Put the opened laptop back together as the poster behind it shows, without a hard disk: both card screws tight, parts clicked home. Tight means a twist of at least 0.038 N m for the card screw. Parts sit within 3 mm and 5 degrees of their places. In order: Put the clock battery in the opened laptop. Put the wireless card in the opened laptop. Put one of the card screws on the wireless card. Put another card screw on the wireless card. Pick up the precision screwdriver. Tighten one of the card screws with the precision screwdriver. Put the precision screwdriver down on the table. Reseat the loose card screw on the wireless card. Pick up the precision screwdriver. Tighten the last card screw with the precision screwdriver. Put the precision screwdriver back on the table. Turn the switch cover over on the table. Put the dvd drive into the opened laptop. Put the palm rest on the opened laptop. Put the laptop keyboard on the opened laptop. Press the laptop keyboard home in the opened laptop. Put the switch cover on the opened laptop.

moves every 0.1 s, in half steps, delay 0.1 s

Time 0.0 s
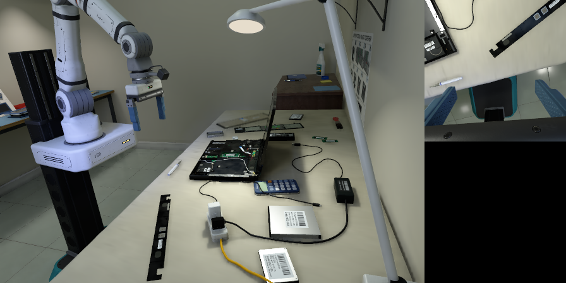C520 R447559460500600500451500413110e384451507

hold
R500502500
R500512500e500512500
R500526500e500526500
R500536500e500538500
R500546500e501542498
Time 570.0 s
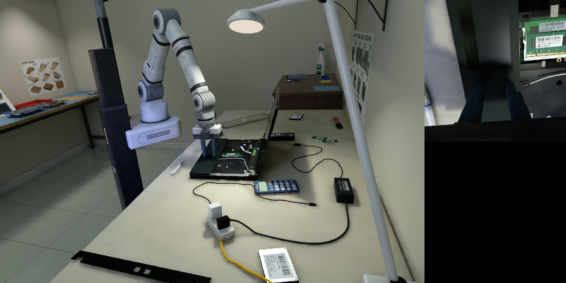C520 R489616520500600500597500476031e457480561

R500508500
R500504500
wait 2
R500506500
R500508500
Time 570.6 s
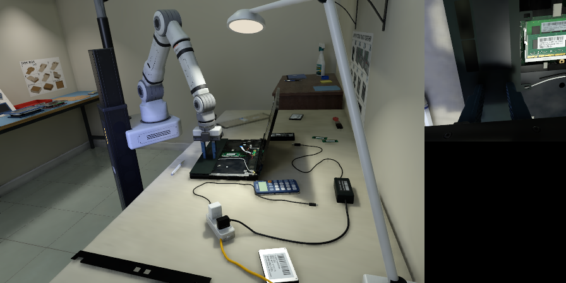C520 R489618520500600500597500476031e457481560

hold
R500508500
hold
hold
R500506500
R500504500
R500500500
hold
R500498500
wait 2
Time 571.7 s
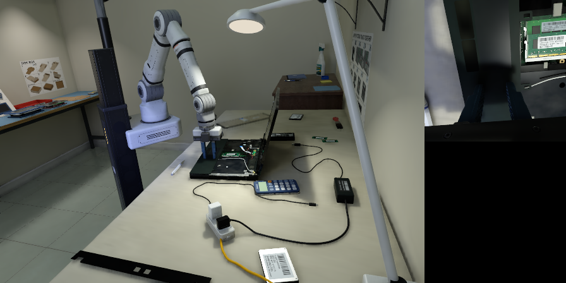C520 R489618520500600500597500476031e457481560

hold
R500504500
R500506500
R500510500
R500512500
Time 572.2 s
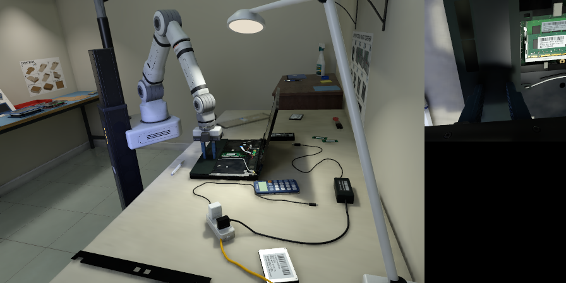C520 R489618520500600500597500476031e458481559

R500514500
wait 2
R500510500
R500506500
R500504500
R500500500
hold
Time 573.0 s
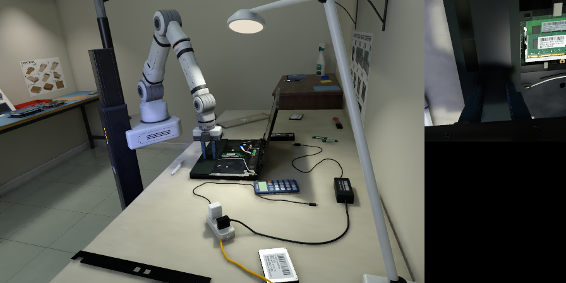C520 R489618520500600500597500476031e458481559

hold
R500496500
R500494500
R500494500
hold
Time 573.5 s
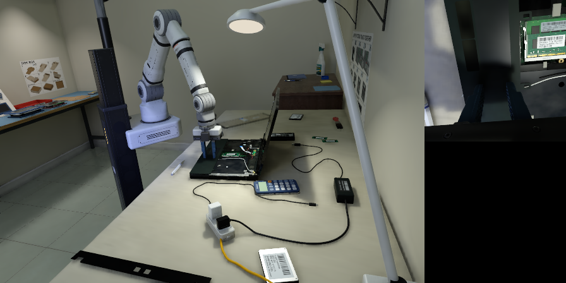C520 R489617520500600500597500476031e457481560

hold
hold
R505494510500498500500
R510486523500496500535
R522476543500494500500
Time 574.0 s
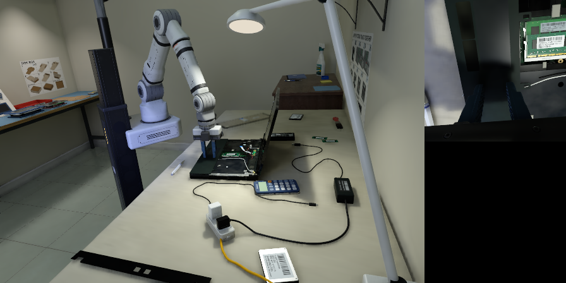C520 R489616520500600500597500476031e457480561

R532470563500492500500
R540470581500488500500
R544472593500484500500
R547476601500484500500
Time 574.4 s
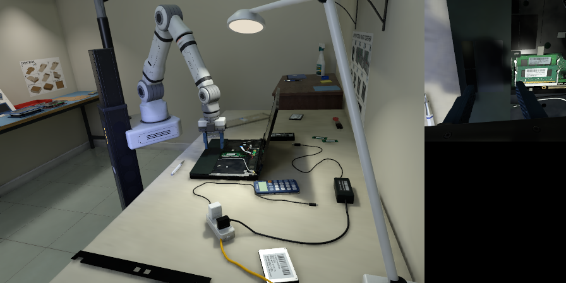C520 R495611533500600500598500483061e459475570

R550482605502484501500
R552486605502482501500
R551490607503482499500
R553492610501482498500
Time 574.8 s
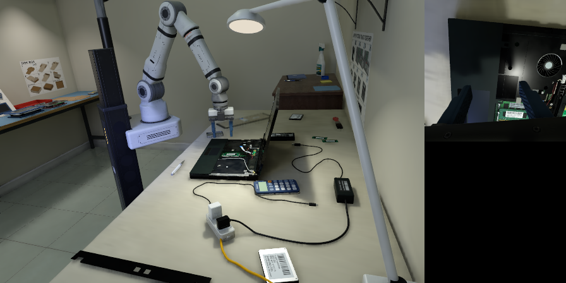C520 R506607555499600499600500495066e462471583

R554494612500482500500
R557496616502482501500
R557498616503482499500
R555500615503482499500
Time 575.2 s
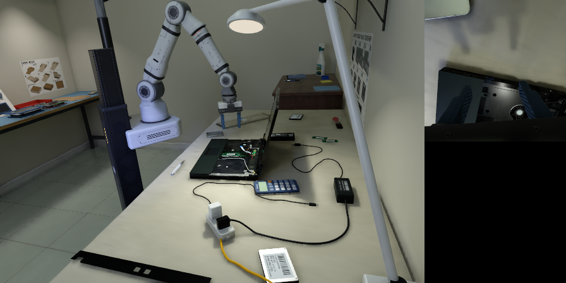C520 R519605581500600499599500510066e468471599

R555500615502482501500
R556500613500482500500
R555502610501482498500
R553504608503482499500
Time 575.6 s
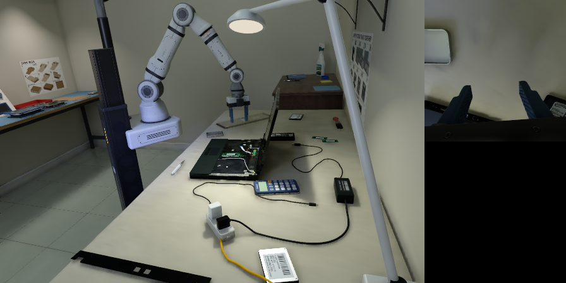C520 R531605606500600499597500523066e474473611

R551506607502484501500
R554506606502484501500
R552506605503484499500
R547506597501486498500
